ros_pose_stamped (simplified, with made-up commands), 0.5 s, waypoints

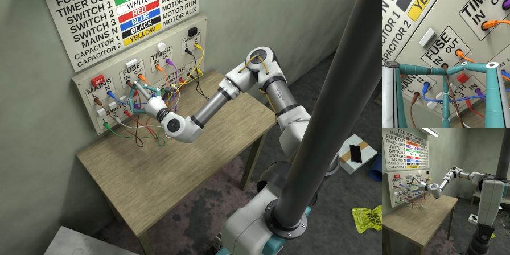R 731 -67 250, 100 -1 -4, -4 -23 -97, 5, tips 0 -8 167, 7 4 168, -9 4 168. Base. Camera -17 295 1036, 44 -41 -80, -66 -75 1
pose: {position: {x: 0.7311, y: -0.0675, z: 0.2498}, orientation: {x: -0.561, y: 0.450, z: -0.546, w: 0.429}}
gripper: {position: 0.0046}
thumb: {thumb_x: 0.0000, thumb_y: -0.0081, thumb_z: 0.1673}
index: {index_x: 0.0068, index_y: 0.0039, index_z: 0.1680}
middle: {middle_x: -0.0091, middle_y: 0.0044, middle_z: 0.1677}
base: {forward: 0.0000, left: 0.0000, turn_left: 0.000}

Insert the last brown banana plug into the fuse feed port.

pose: {position: {x: 0.7461, y: -0.0686, z: 0.2535}, orientation: {x: -0.561, y: 0.450, z: -0.547, w: 0.429}}
gripper: {position: 0.0204}
thumb: {thumb_x: 0.0000, thumb_y: 0.0117, thumb_z: 0.1531}
index: {index_x: -0.0159, index_y: -0.0090, index_z: 0.1500}
middle: {middle_x: 0.0151, middle_y: -0.0085, middle_z: 0.1500}
base: {forward: 0.0000, left: 0.0004, turn_left: 0.000}
